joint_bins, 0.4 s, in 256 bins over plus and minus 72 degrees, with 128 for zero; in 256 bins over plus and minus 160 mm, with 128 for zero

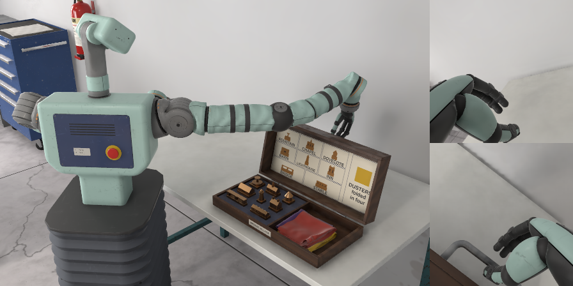R joints 6 86 23 39 118 -118 39, 255 -747 236, -21 48 -85, 63 -59 -49, 24, tips 13 21 104, 18 57 105, 3 58 105. L joints 55 -2 -49 92 22 -93 103, 497 -167 204, 33 -37 -87, -93 0 -36, 28, tips 12 -19 104, 18 -60 105, 3 -60 105. Torso joints 312. Base. Camera -1308 -501 953, 90 10 -43, 10 -99 -3

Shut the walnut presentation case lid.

121 126 131 134 129 129 131 75 128 128 128 128 128 128 128 128 128 128 128 128 128 128 128 128 88 128 128 128 128 128 128 128 128 128 128 128 128 128
